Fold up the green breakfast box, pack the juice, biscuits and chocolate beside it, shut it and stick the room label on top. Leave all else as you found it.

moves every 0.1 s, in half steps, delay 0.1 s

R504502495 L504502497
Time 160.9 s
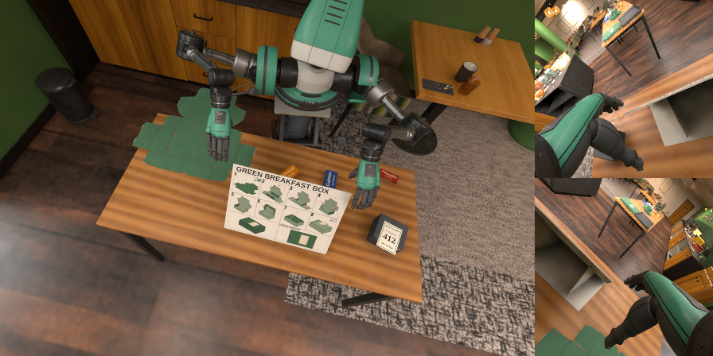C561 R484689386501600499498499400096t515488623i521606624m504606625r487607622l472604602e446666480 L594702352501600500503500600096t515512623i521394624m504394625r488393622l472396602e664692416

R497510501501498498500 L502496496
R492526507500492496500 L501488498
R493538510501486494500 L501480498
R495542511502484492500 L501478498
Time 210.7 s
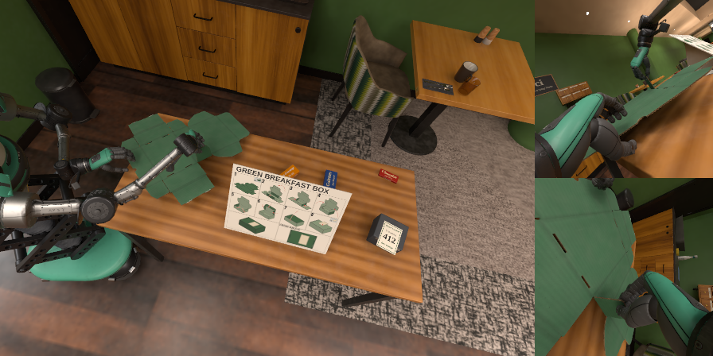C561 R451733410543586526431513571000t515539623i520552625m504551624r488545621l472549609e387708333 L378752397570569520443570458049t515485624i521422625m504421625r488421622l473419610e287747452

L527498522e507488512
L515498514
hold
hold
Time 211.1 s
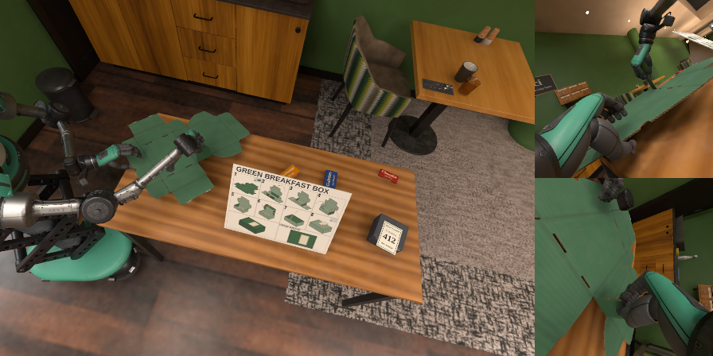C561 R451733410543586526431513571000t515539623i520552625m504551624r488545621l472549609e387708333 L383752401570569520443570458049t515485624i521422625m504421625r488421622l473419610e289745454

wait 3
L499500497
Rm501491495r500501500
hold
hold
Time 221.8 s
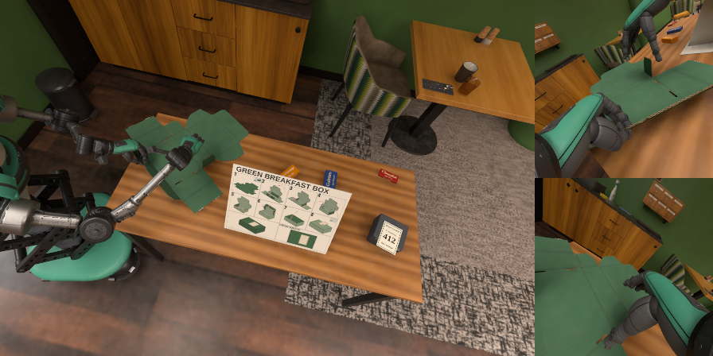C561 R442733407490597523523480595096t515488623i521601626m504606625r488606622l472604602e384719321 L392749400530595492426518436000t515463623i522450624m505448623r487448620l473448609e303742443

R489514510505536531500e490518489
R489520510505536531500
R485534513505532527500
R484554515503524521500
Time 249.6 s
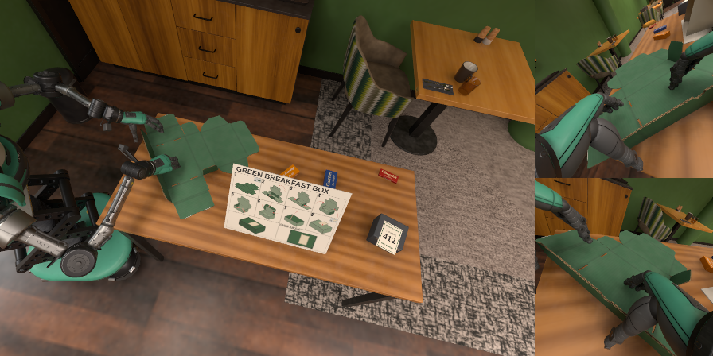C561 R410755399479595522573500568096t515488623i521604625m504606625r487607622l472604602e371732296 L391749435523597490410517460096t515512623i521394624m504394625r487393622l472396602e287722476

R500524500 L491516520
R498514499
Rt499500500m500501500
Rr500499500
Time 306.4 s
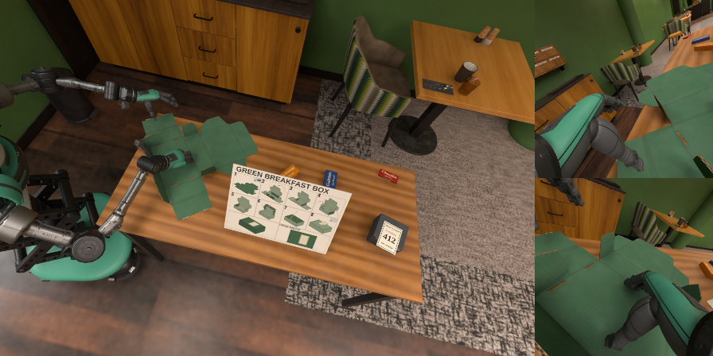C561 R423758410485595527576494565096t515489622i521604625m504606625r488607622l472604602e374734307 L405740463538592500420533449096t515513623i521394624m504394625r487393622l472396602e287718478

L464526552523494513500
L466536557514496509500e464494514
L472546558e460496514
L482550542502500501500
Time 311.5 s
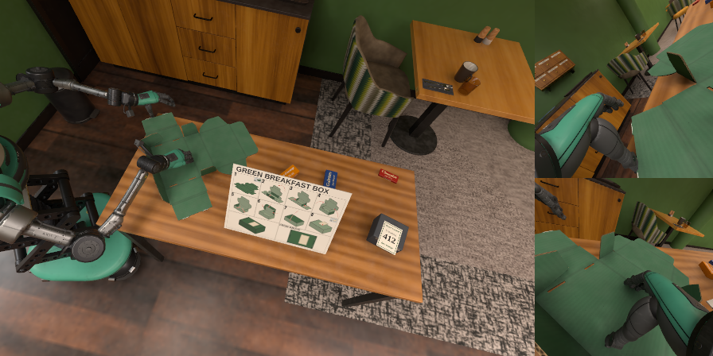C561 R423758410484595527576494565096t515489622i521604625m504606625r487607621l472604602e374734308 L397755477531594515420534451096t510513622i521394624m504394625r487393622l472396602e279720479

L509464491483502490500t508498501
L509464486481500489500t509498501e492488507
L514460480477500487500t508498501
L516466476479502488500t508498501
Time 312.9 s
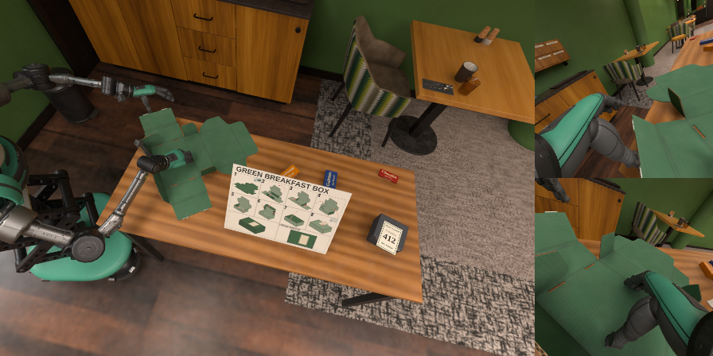C561 R423758410484595527576494565096t515489622i521604625m504607625r488607622l472604602e374734307 L400742471543590494423533446096t517512623i521394624m504394625r487393622l472396602e278717481

hold
hold
Lt501501500
Lt501500500
Lt501498500
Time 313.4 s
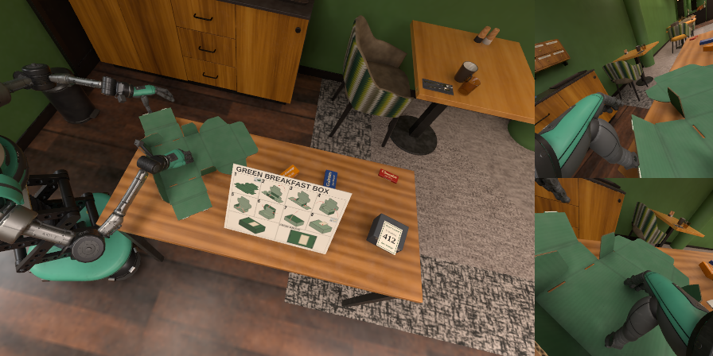C561 R423758410484595527576494565096t515489622i521604625m504607625r488607622l472604602e374734307 L400742471543590494423533446096t516511623i521394624m504394625r487393622l472396602e278717481

Rm500499500 Lt503498500
hold
Lt502499500
Lt503500500
hold
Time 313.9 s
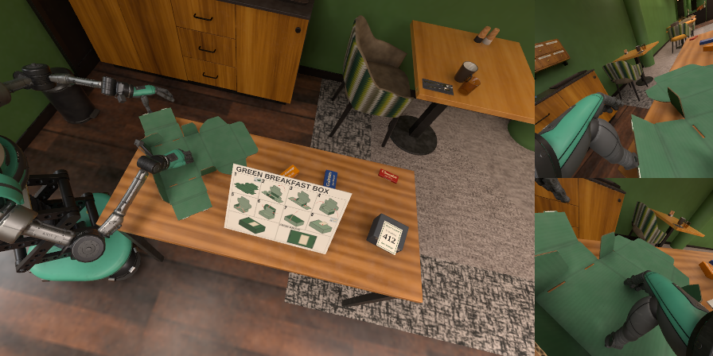C561 R423758410484595527576494565096t515489622i521604625m504607625r488607621l472604602e374734308 L400742471543590494423533446096t515508623i521394624m504394625r487393622l472396602e278717481

hold
Rr499500500
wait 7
Rm500499501
Rr499500501
hold
hold
hold
hold
hold
Rr499500500
hold
Rr499501499
hold
Rm500498500
hold
Rr500499500
hold
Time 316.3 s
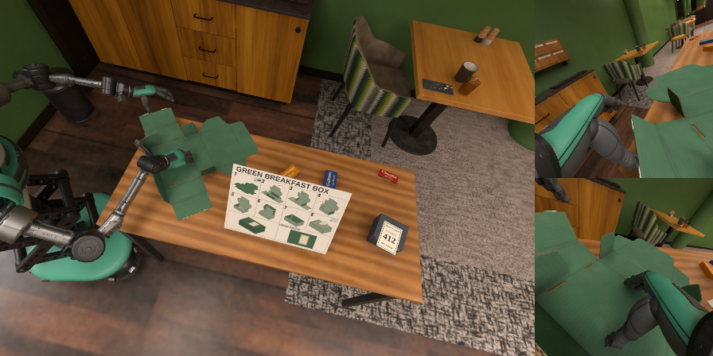C561 R423758410484595527576494565096t515489622i521604625m504607625r487608621l472604602e374734308 L400742471543590494423533446096t516508623i521394624m504394625r487393622l472396602e278717481

Rm499498501
Rr500499501
hold
Rr501499501
hold
hold
Rr500498500
hold
hold
Rm500498501
Rr500499501
hold
hold
hold
hold
hold
hold
hold
hold
Rr499499500
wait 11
L505502498502498501500
L510504489512498508500
L517508479524500514500
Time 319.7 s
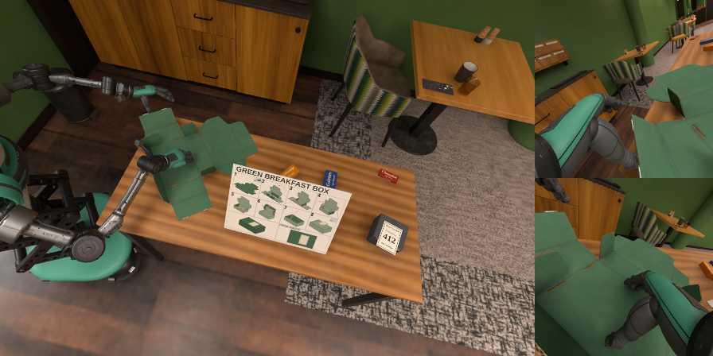C561 R423758410484595527576494565096t515489622i521604625m504606625r488607622l472604602e374734308 L400742471542590494423533446096t516508623i521394624m504394625r487393622l472396602e278717481

L520508472528500516500
L521508470526498515500
L521506470523498513500
L518506471517498510500
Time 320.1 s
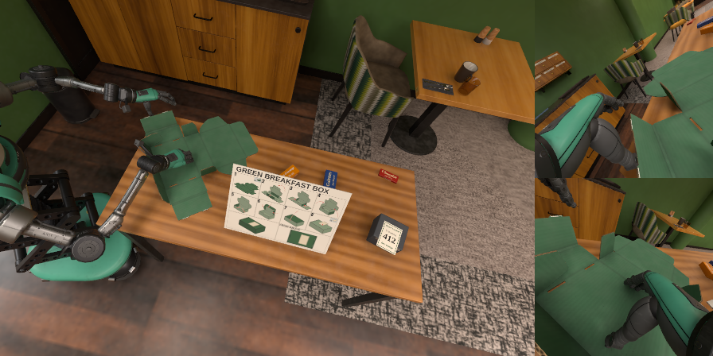C561 R423758410484595527576494565096t515489622i521604625m504606625r488607622l472604602e374734308 L403743467533594511419534452096t516508623i521394624m504394625r487393622l472396602e286717478

L517506473511498505500
L516510476505500503500
L510506487
Rr499500500
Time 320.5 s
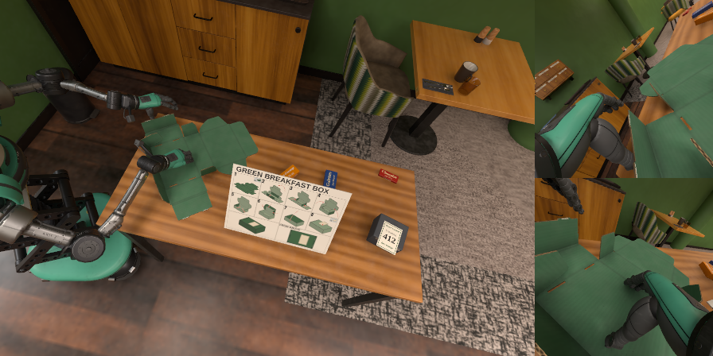C561 R423758410484595527576494565096t515489622i521604625m504606625r488607622l472604602e374734308 L405744462528594519418534454096t517508623i521394624m504394625r487393622l472396602e293717475

Rm500499501
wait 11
Rr500499500 Lt501500500
hold
hold
hold
hold
hold
hold
hold
Rr500500501
hold
hold
Rm500498500
hold
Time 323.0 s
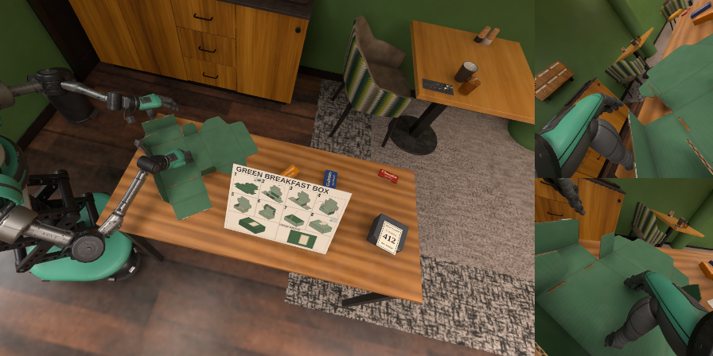C561 R423758410485595527576494565096t515489622i521604625m504606626r487607622l472604602e374734307 L406744461528594519418534455096t517508623i521394624m504394625r487393622l472396602e293717475

Lt501500500
Rr500499500
hold
hold
Rr500499500
hold
Rm499499501
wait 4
L500510509486500493500
L498520519474500485500e462510515
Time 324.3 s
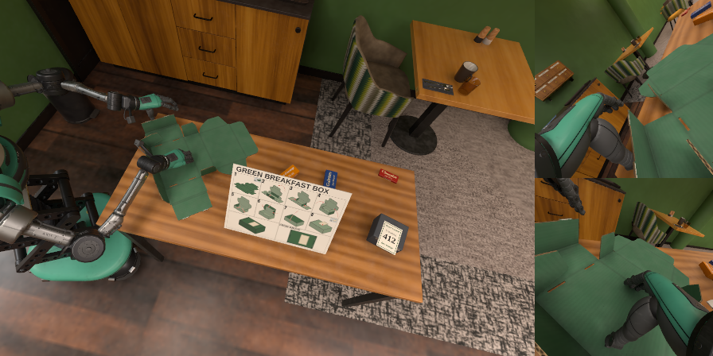C561 R423758410484595527576494565096t515489622i521604625m504606625r488607621l472604602e374734308 L406744460529594518418534455096t517508623i521394624m504394625r487393622l472396602e293717475

Rr499499500 L496532522470502484500t501500500
L498538519474502485500
Rm499500501 L500546513483500490500
L504546506490500493500
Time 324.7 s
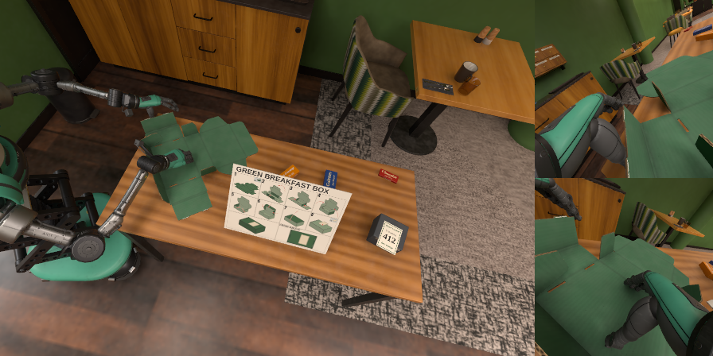C561 R423758410484595527576494565096t515489622i521604625m504606625r487607621l472604602e374734308 L405751464539592499421533449096t516508623i521394624m504394625r487393622l472396602e285720477

L507534499496500498500
L510514494
L506494492493500497500t500499500
Rr501500500 L504480495484502492500
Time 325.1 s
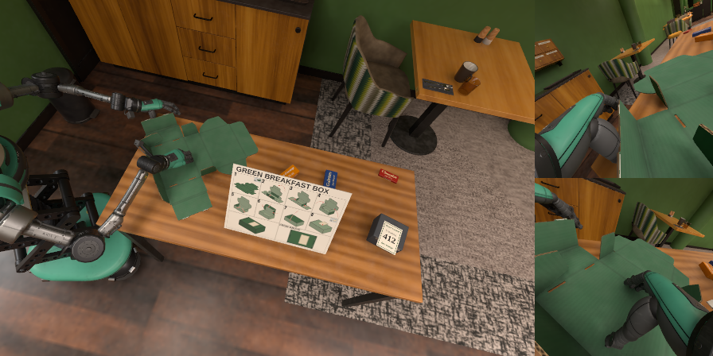C561 R423758410484595527576494565096t515489622i521604625m504606625r487606621l472604602e374734307 L406755463541591495421533448096t516508623i521394624m504394625r487393622l472396602e284724476

L502470496477504487500
L503468493474504485500t503501500
L507468486471504486500
L510468478473504487500e496494505
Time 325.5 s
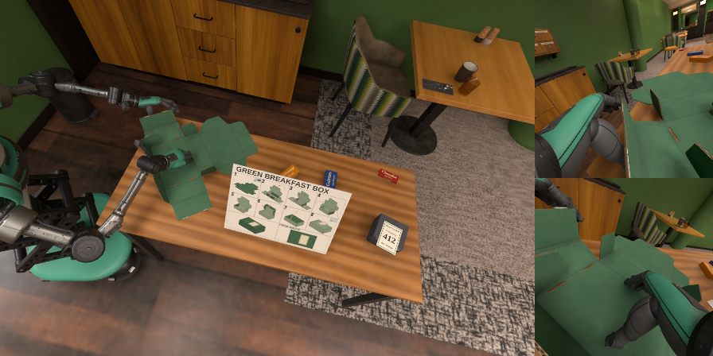C561 R423758410485595527576494565096t515489622i521604625m504606625r488606621l472604602e374734307 L406750462548586481423531445096t513507623i521394624m504394625r487393622l472396602e281723477

Rm500501500 L515472468480504491500t506502500
L520476458489506495500
L523480456495506497500t507502500
L521484461497504501500
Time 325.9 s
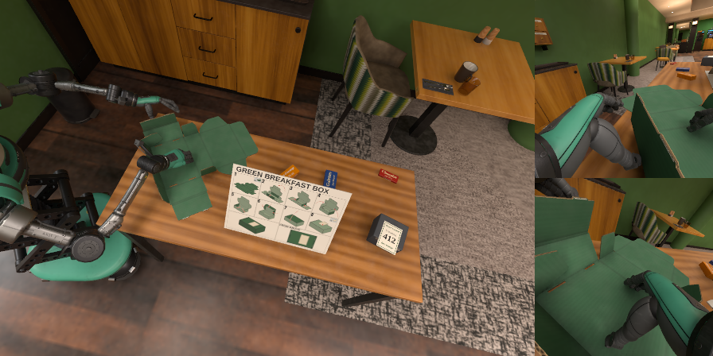C561 R423758410484595527576494565096t515489622i521604625m504606625r488606621l472604602e374734308 L409742454553578467422529444096t515507623i521394624m504394625r487393622l472396602e281723477

Rr500501500 L514494476
Rr499501500 L506500492
hold
Lt502502500
hold
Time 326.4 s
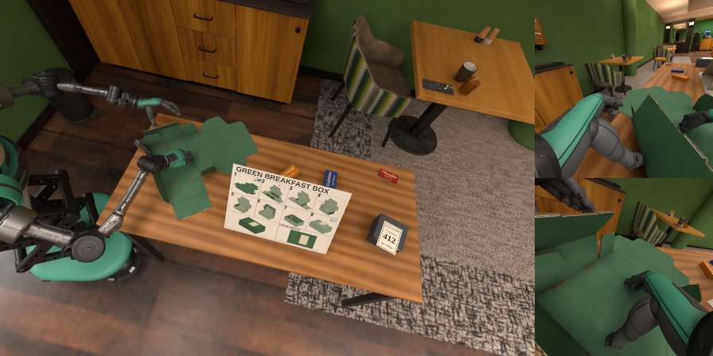C561 R423758410484595527576494565096t515489622i521604625m504606625r487607621l472604602e374734308 L411740449552578465421528445096t517507623i521394624m504394625r487393622l472396602e285723476

Rm500500501
Rr500499501
hold
hold
Rr500499500
Lt501501500
hold
Rm499501500
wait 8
Rr500499500
Lt500501499
hold
hold
Lt501501500
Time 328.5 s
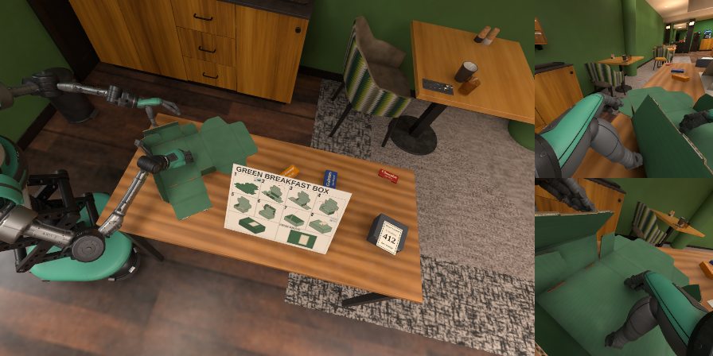C561 R423758410484595527576494565096t515489622i521604625m504606625r487607621l472604602e374734308 L411740449552578465421528445096t516507623i521394624m504394625r487393622l472396602e285723476

Rm499501501 Lt502501500
hold
Rr500499501
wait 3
Rr500500499
hold
Rr500501500
Rr500501500
Rm500501500
hold
hold
Lt502501500
hold
hold
Rm499501500
hold
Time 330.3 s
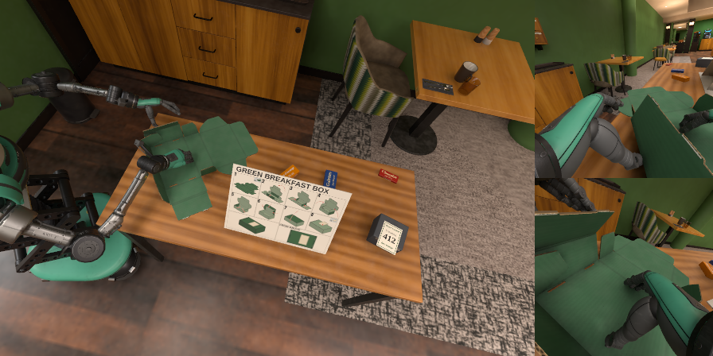C561 R423758410484595527576494565096t515489622i521604625m504606625r487607621l472604602e374734308 L411740449552578465421528445096t516507623i521394624m504394625r487393622l472396602e285723476

hold
hold
Rr500499501 Lt503501500
hold
hold
hold
Lt502501500
Rr500499500
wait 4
Rm499501501
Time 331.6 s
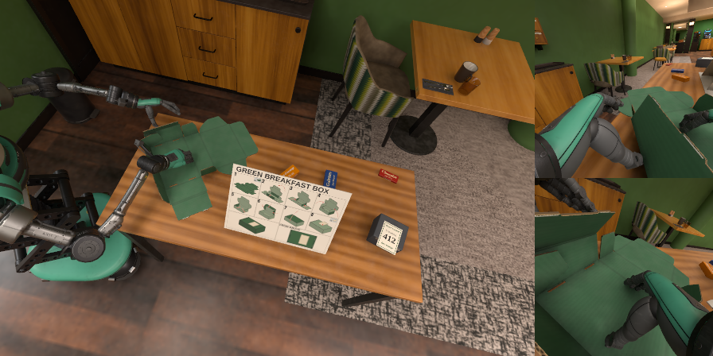C561 R423758410484595527576494565096t515489622i521604625m504606625r488607621l472604602e374734308 L411740449552578465421528445096t517507623i521394624m504394625r487393622l472396602e285723476

Rt499513503i500496501m500495501r500495500l500497502 L498508510500498500500t499490503i500504501m500504500r500505500l500503502
Rt500518502i500490500m500489500r500489500l500493504 L486522533502496501500t498490502i500510501m500510500r500511500l500507504
Rt500519502i500490500m500488500r500488500l500491505 L478538551507492503500t498491501i500512501m500512500r500511500l500509505
Ri500493499m500487500r500486501l500491504 L477548553520490509500t498496500i500511500m500512500r500511499l500509504
R500514500t499517501i500492499m500487500r500486501l500490503 L477540549525492512500t500498500i500504500m500505500r500504500l500504502
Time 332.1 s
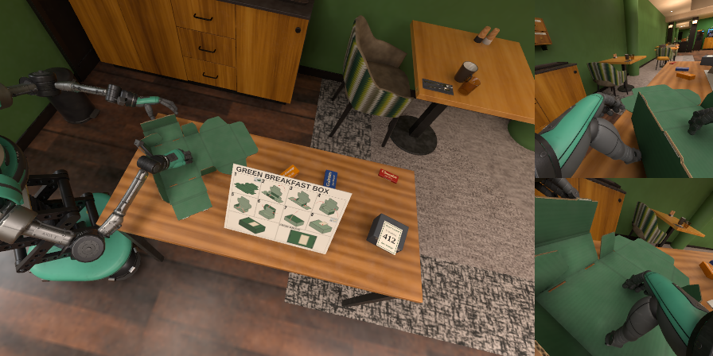C561 R423758410484595527576494565092t515491623i521596626m504602625r488602621l472599605e374734308 L408742454552579467422529444085t516501625i521402626m504401625r487401622l472400605e281723477

R500486500t499516501i500488500m500487501r499486501l500492502 L475512548518496509500i500499500m500499500r500505500l500502501
R500456500t498514500i500488500m500488500r499486501l500489501 L473484547t500493500i500502500m500501500l500502501e472472522
R501430503t500511500i500487500m500488500r500488500l500487500 L474460541504500502500t500501500i500500499m500501500r500501500l500501500
R503424499501498498500t500510500i500494500m500488500r500488500l500489500 L476448533t500501500i500501500m500501500r500501500l500501501
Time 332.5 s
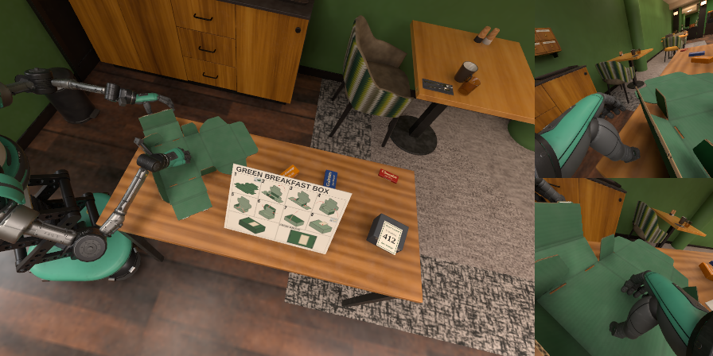C561 R423754410483595526576495565058t515510624i521582625m504585625r487586622l472585609e375733308 L402747466548585480423531445074t515497625i521408626m504407625r487410622l472407608e276721480

R509426495499490493500t500509500i500495500m500494500r500490500l500495500 L481440522t500488500i500507501m500505500
R518434491493480486500t500502500i500497500m500495500r500495500l500498500 L485438517t500499499i500502500m500502500
R528450487490470480500t500502500i500497500r500497500 L490434513t500493500i500506500m500503500
R535466483490464475500t501507499i500496499m500497499r500499500 L496436500501502503500t500506500i500497500m500499500
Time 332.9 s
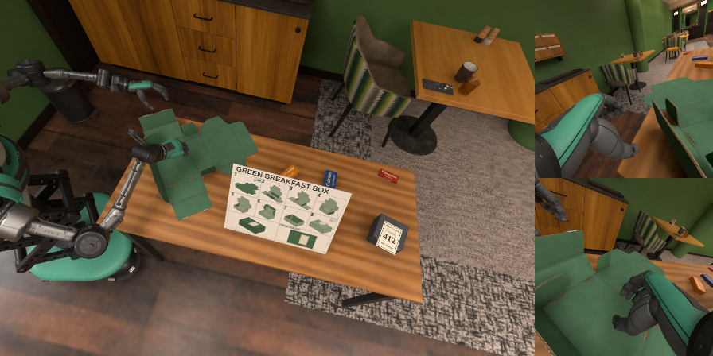C561 R425738409487596523570492571038t515520624i521573625m505575625r488573622l472575609e379727310 L398734472548586481423531445062t515490625i521414626m504411625r487410622l472408608e272714484

R535478481489462472500t500499500i500499500m499499500 L508440475502506505500t500504500i500497500
R535484481489462472500t500503500i500498500m500499500 L520450448503510508500e544476496
R535490481488462474500t500498501i500501501 L528468427504514511500
R535494481488460474500i500501500 L532482418503514512500
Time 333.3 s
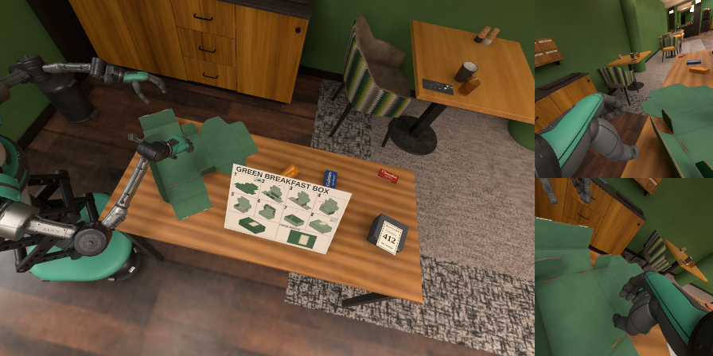C561 R432733405500599514549488586034t515523624i521571625m504572625r488573622l472574609e382721310 L398723469545587481420530447069t515494625i521411626m504411625r487410622l472408608e277709484

R534496481488458474500t500499500 L535488413503514512500
R532496480490458475500 L534490410501514512500
R530498479489458477500 L531498411501514512500
R530502479487458481500 L531510413501516512500e562490468
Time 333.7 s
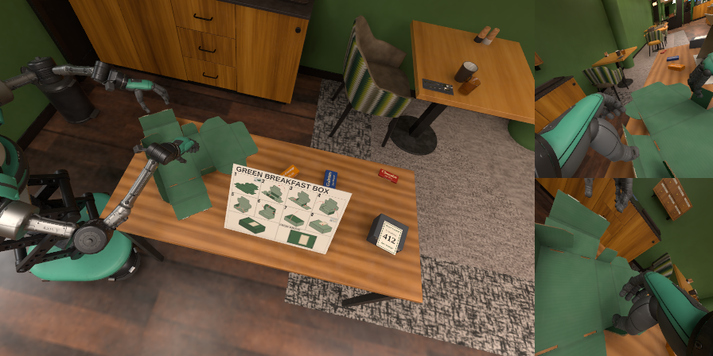C561 R441731400518598508514490598034t515522624i521572625m504572625r488573622l472574609e384717311 L406719448534592478412522458070t515496625i521411626m504410625r487410622l472408608e292707479

R528504478488456483500 L531524413498516513500e556494467
R527506480488454483500 L529534416497514512500
R526508479488454483500 L528542418498514510500
R526508479487456485500 L527544420498514510500
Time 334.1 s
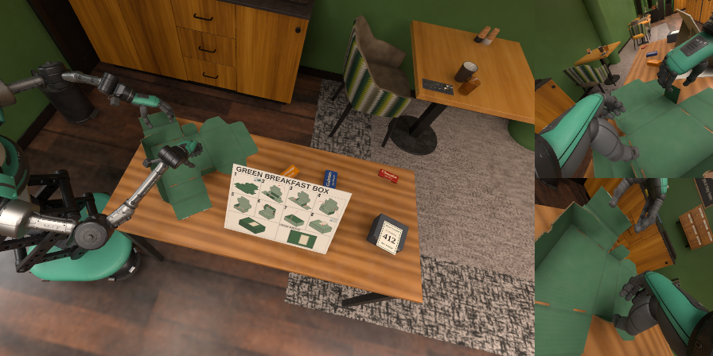C561 R448732396529595507481499598034t515522624i521572625m504572625r488573622l472574609e386713314 L412723429522594475406513468070t515496625i521411626m504410625r487410622l472408608e304706472

R526508477487456485500 L525544419497512512500
R522506482489462486500 L522552431498510510500
R512504488493480492500 L512574461498506504500
R502500496 L501590489e492534494
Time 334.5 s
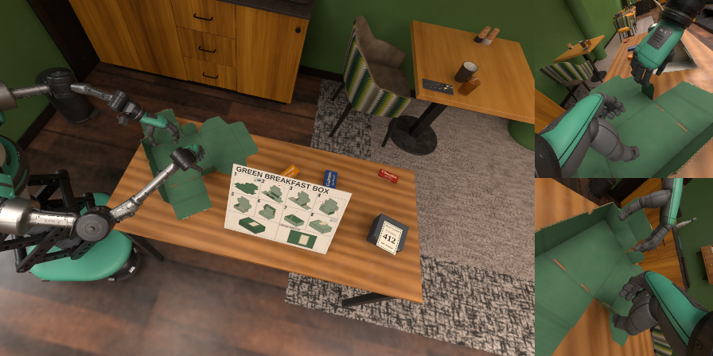C561 R454734391537592509452511587034t515522624i521572625m504572625r488573622l472574609e388709319 L417734412512595471403505477070t515496625i521411626m504410625r487410622l472408608e314709461

R497498501500500500500 L498590499
L500578500
R500500500 L499566497
L498552499
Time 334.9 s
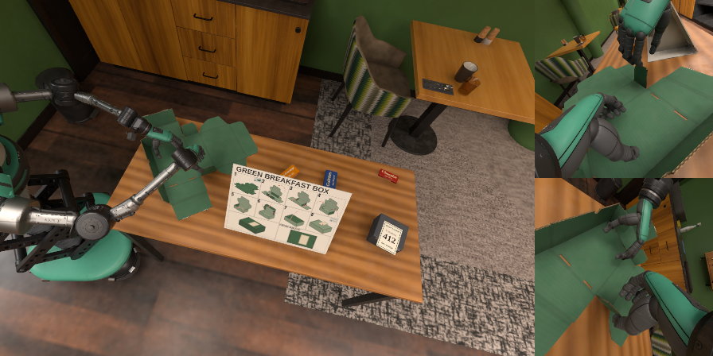C561 R454734391538592509450512586034t515522624i521572625m504572625r488573622l472574609e388708319 L417752411511595471403505478070t515496625i521411626m504410625r487410622l472408608e312717460

L500542500
L500530500
L498524499r500498500
L498524499
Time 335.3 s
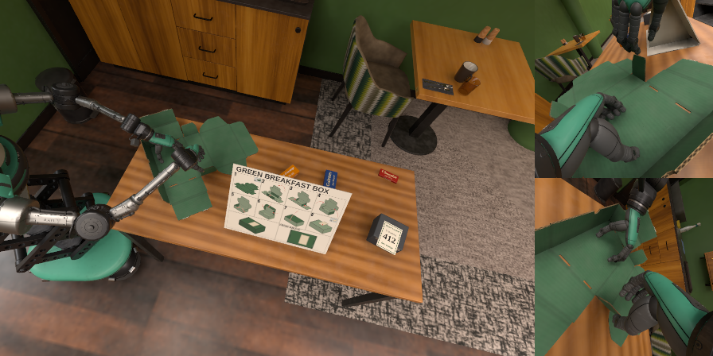C561 R454733391538592509450512586034t515522624i521572625m504572625r488573622l472574609e388708319 L418759411512595471403506478071t515496625i521411626m504410625r488412621l472408608e311720458

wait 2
Lt499500500r499498501
hold
R504502500
R506502501 Lr499497501
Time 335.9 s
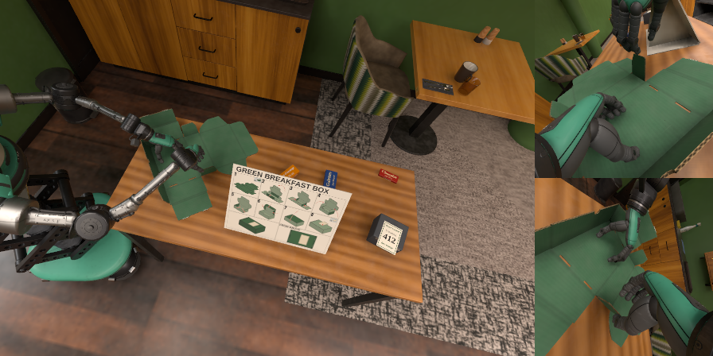C561 R453734391538592509450512586034t515522624i521572625m504572625r488573622l472574609e388708319 L418759411512595471403505478070t516496624i521411626m504410625r488411621l472408608e311720458

hold
hold
R508518502t500501500i500499500m500499500r500498500l500498500
R513534504t500505500i500496500m500496500r500495500l500495500
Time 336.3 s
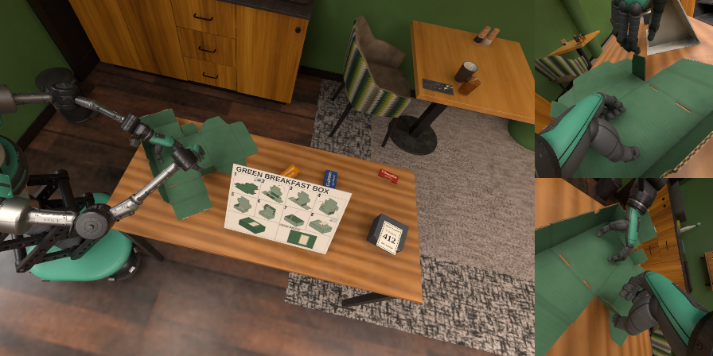C561 R454734391538592509450512586034t515522624i521572625m504572625r488573622l472574609e388708320 L418759411512595471403506478070t515496624i521411626m504410625r488411622l472408608e311720458

R515542505r500495500l500494500 Lt499500500r499497500
R517542506t500504500i500496500m499496500r500495500l501495500 Lr499496500
R517542506t500504500i500496500m499496500r500495500l501495500
R513538506t500504500i500496500m500496500r500495500l500495500
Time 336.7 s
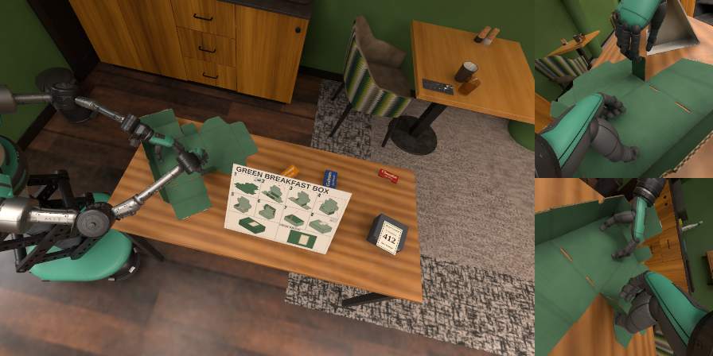C561 R457741392538592509450512586026t515527624i521568625m504567625r488567622l472568609e387710322 L418759411512595471403506478070t515496624i521411626m504410625r488411621l472408608e311720458

R508524506t500504500i500496500m500496500r500495500l500495500 Lr498496501
R504510506t499504500i500496500m500496500r500495500l500495500
R501502507t499504500i500496500m500496500r500495500l500495500 Lt498500500
R499502506t500504500i500496500m500495500r500494500l500495500
